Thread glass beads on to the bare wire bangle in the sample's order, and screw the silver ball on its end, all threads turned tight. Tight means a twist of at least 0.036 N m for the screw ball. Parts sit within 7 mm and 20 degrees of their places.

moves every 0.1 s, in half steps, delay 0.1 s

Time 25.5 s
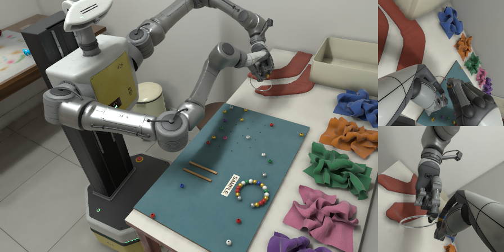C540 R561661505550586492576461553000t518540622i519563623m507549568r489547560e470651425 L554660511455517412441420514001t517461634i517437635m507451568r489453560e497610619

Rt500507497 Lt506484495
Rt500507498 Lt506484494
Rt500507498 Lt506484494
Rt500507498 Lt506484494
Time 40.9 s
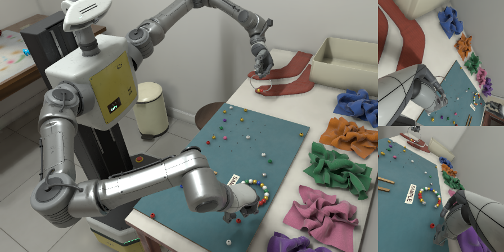C540 R515681367501600501587499550010t517532622i518569624m507547580r489544571e407639358 L554660511455517412441420514001t517461634i517437635m507451568r489453560e497610619

Lt508485495
Lt508485495
R497514500 Lt508485495
R499532501 Lt507485495
R499540501 Lt507486495
R499538501e504514502 Lt507486495
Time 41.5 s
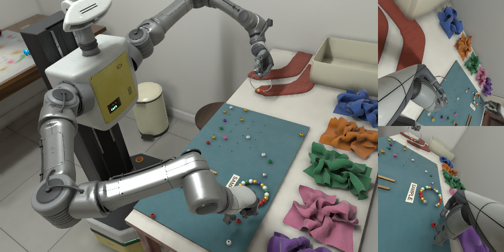C540 R515686368501600501587499550010t517532622i518569624m507547580r489544571e407642358 L554660511455518412441420514001t517461634i517437635m507451568r489453560e497610619

R497530500 Lt507485495
R496522501 Lt508485495
R497510500 Lt508485495
R497504500 Lt507485495
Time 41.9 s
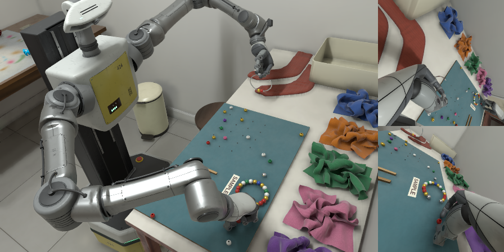C540 R515692368501600501587499550010t517532622i518569624m507547580r489544571e406644358 L554660511455518412441420514001t517461634i517437635m507451568r489453560e497611619

Lt507485495
Lt507485495
Rt500502500i500499500 Lt507485495
Rt501505500i500495500 Lt507485495
Rt501505500 Lt507485495
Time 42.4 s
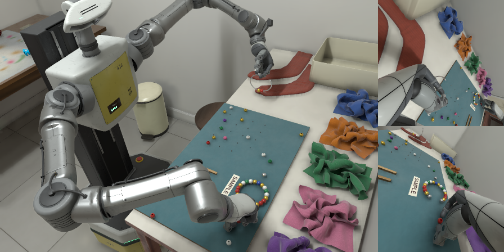C540 R515692368501600501587499550009t517533623i518569624m507547580r489544571e406644358 L554660511455517412441420514001t517461634i517437635m507451568r489453560e497611619

Rt501506500i501495500 Lt507485495
Rt501505500i501495500 Lt507485495
Rt501506500i501495500 Lt507485495
Rt500502499i500498499 Lt507485495
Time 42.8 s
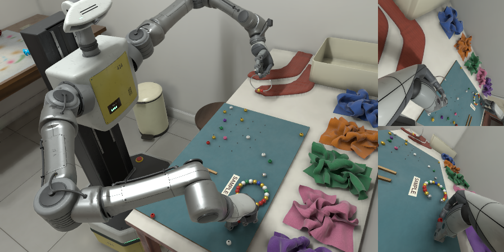C540 R515692368501600501587499550001t518539623i519565624m507547580r489544571e406644358 L554660511455517412441420514001t517461634i517437635m507451568r489453560e497611619

Rt500504498i500495497m500500498r500500498 Lt507485495
Rt501507497i501492496m500500496r500500497 Lt507485495
Rr500500497 Lt507485495
R499498501t500508497m500500497r500500497 Lt507485495
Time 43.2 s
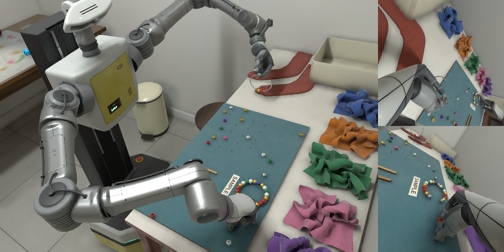C540 R515692367501600501587499550000t518539622i519563623m507547577r489544569e406644358 L554660511455517412441420514001t517461634i517437635m507451568r489453560e497611619

R499492501t500508497m500500497r500500497 Lt507485495
R499484501t500508497m500500497r500500497 Lt507485495
R499470501t500508497m500500497r500500497 Lt507485495
R500458503t500508497m500500497r500501497 Lt507485495
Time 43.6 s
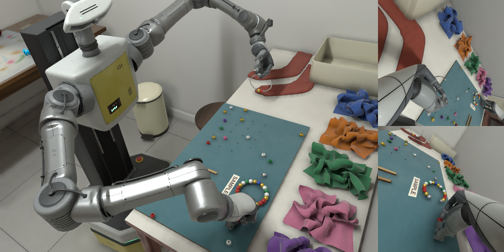C540 R515690368501600501587499550000t518540622i519563623m507547573r489544565e406643358 L554660511455518412442420514001t517461634i517437635m507451568r489453560e497611619

R503448521500500497500 Lt507485495
R511444544499500493500t500508497m500500497r500501497 Lt507485495
R518452573498500491500 Lt507485495
R525466593498498489500 Lt507485495
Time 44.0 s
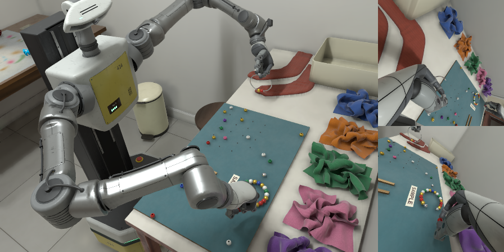C540 R517680374505600500587496550000t518540622i519563623m507547570r489545562e407639358 L554660511455518412441420514001t517461634i517437635m507451568r489453560e497611619

R528480605498498489500t500508498m500501498r500502499e528500510 Lt507485495
R528482605498500486500e529502511 Lt507485495e504500496
R526480606498500486500 Lt507485495i503517493
R526484606498500486500 Lt507485495
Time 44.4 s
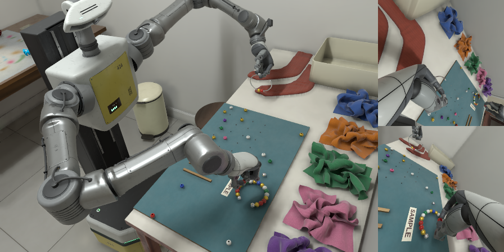C540 R524675395513599498586490550000t518540623i519563623m507548568r489547560e413639360 L554660511455517412442420514001t517461634i517437635m507451568r489453560e497611619

R526484606498500486500 Lt507485495
R528484605499500487500t500507497 Lt507485495
R528482605499498487500 Lt507485496
R526482606498498486500t500507497 Lt507485495
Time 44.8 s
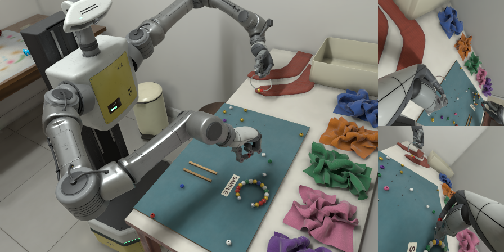C540 R530672417522598496585483550000t518540622i519563623m507548567r489547560e424642365 L554660511455517412441420514001t517461634i517437635m507451568r489453560e497611619

R526482606498500486500 Lt507485495
R526484606498500486500 Lt507484495
R528484605498500486500t500507497 Lt507485495
R526484603498500486500t500507497 Lt507485495
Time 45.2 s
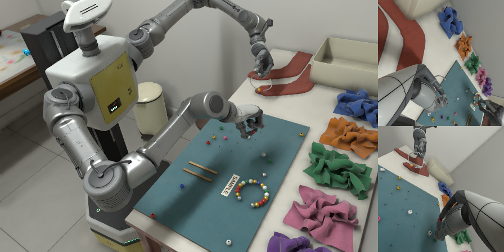C540 R537668440531595494582476551000t518540622i519563623m507548567r489547560e437647375 L554660511455517412441420514002t517462634i517437635m507451568r489453560e497611619

R526482603498500486500t500507497e566508561 Lt507485495
R528482605498498486500t500507498 Lt507485495
R528482605498498486500t500507498 Lt507485495
R526484603498500486500t500507498 Lt507485495
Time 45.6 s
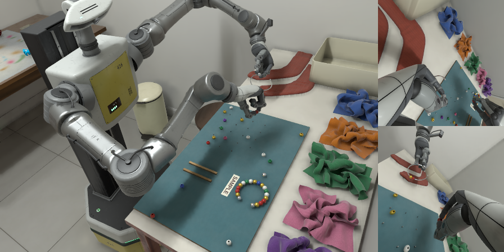C540 R544665462540591493580470552000t518540622i519563623m507548567r489547560e451648388 L554660511455517412441420514002t517462634i517437635m507451568r489453560e497610619

R525482605495500486500t500508497 Lt507485495
R528484605496500487500t500508497 Lt507485495
R529484603499500487500t500508497 Lt507484495
R532486601499498487500t500507497e544500587 Lt507484495
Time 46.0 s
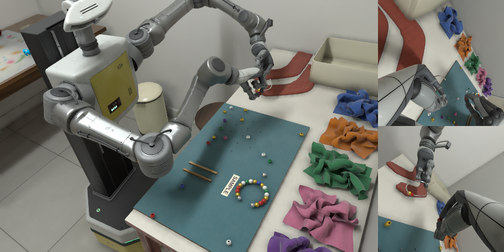C540 R551662484548587490577464553000t518540622i519563623m507548567r489547560e462650405 L554660511455517412441420514002t517462634i517437635m507451568r489453560e497610619

R535492589t500507497e538492584 Lt507485495
R536494575500500494500t500507498e530490575 Lt507485495
R528496555t500507498e521494559 Lt507484495
R519498536500500497500t500507498e515502546 Lt507484495
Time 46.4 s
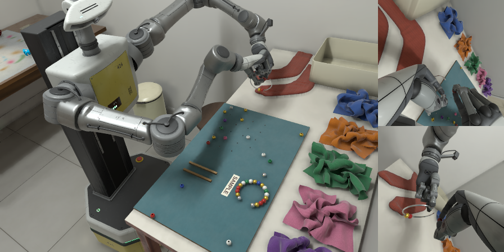C540 R559660502552585490575461553000t518540622i519563623m507548567r489547560e469647421 L554661511455517412441420514002t517462634i517437635m507451568r489453560e497610619

R510498517t500508497e509502527 Lt507484495
Rt500508497 Lt507484495
Rt500508497 Lt507484495
Rt500507497 Lt507484495
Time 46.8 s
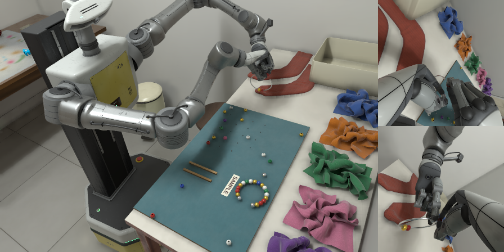C540 R561660506552585490575460553000t518540622i519563623m507548567r489547560e470647424 L554660511455517412441420514002t517462634i517437635m507451568r489453560e497610619

Rt500507497 Lt507484495
Rt500507497 Lt507484495
Rt500507498 Lt507484494
Rt500507498 Lt507484494
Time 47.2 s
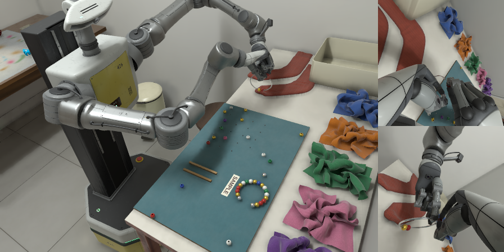C540 R561660506552585490575460553000t518540622i519563623m507548567r489547560e470648424 L554660511455517412442420514002t517462634i517437635m507451568r489453560e497610619

Rt500507498 Lt507484495
Rt500508497 Lt507485495
Rt500508497 Lt507485495
Rt500508497 Lt507484495i502516494
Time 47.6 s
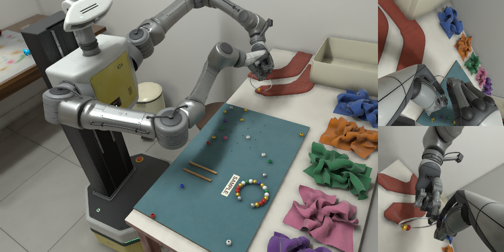C540 R561660506552585490575460553000t518540622i519563623m507548567r489547560e470648424 L554660511455517412441420514002t517462634i517437635m507451568r489453560e497610619

R499500496t500507497 Lt507484495
R502510496506498500500t500507497 Lt507484495
R506516495506496500500t500507498 Lt507484495
R507514496t500507498 Lt507485495i503516494
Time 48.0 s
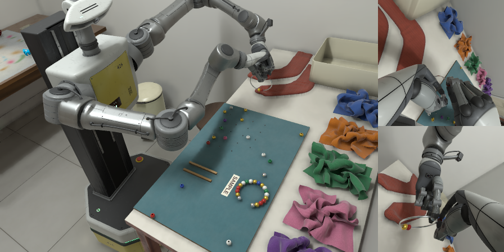C540 R562662505552585493574459553000t518540622i519563623m507548567r489547560e469650423 L554660511455517412441420514002t517462634i517437635m507451568r489453560e497610619

R506510497t500507498 Lt507485495
R503508500501500499500t500508497 Lt507485495
R501506499t500508497 Lt507484495
Rt500508497 Lt507484495
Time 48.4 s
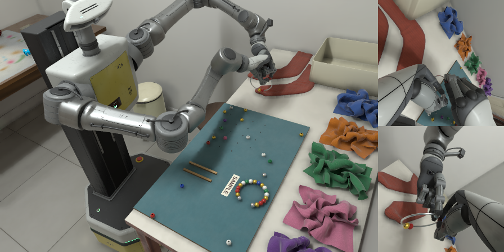C540 R564665505553585493574458553000t518540622i519563623m507548567r489547560e469651423 L554660511455517412442420514002t517462634i517437635m507451568r489453560e497610619

R499500499t500507497 Lt507485495
R497498500t500507497 Lt507485495
Rt500507497 Lt507485495
Rt500504498i501496498 Lt507485495
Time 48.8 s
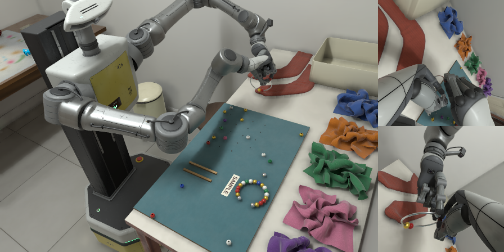C540 R564665505553585493574458553000t518540622i519563623m507548567r489547560e469652423 L554660511455517412442420514002t517461634i517437635m507451568r489453560e497610619

Rt500501500i500499500 Lt507485495
Rt500499500i500501500 Lt507485495
Lt507485495
Rt500499500i500501500 Lt507484495
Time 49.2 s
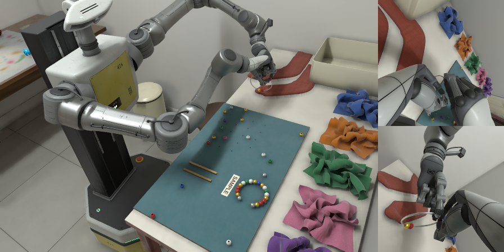C540 R564665505553585493574458553002t518538622i519565624m507548567r489547560e469652423 L554660511455517412442420514002t517461634i517437635m507451568r489453560e497610619

Rt500499500 Lt507484495
Rt499496500i499504500 Lt507485495
Rt499494500i499505500m500499506r500498505 Lt507485495
Lt507484495
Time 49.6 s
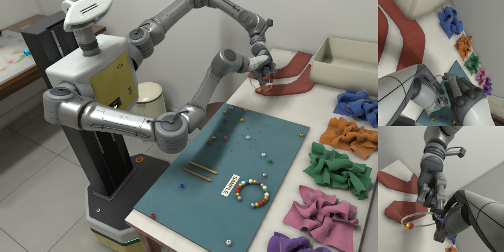C540 R564665505553585493574458553007t517535622i518568624m507548569r489546561e469652423 L554660511455517412442420514001t517461634i517437635m507451568r489453560e497610619

Ri500501500m500500506r500499506 Lt507484495
R493492498m500500507r500499506 Lt508484495
R485480498r500499505 Lt508484495
R475476487499500499500m500500505 Lt508484495
